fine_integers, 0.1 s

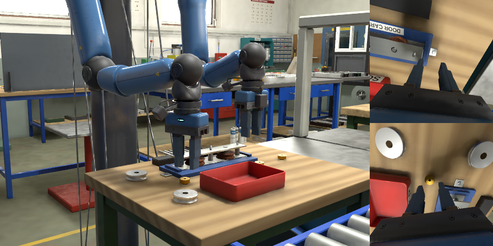R 488 -122 930, 0 0 -100, -95 -32 0, 33. L 423 168 962, 1 0 -100, -4 100 0, 36. Base. Camera 1235 -698 1191, -78 60 -17, 61 80 0
48785,-12242,93033,-25570,18251,21,3315,42252,16758,96166,-562,31352,27,3602,0,0,0

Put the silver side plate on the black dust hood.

46991,-8746,95753,-24797,19291,25,5315,41838,17035,95779,6180,30769,35,3602,7,-11,-2
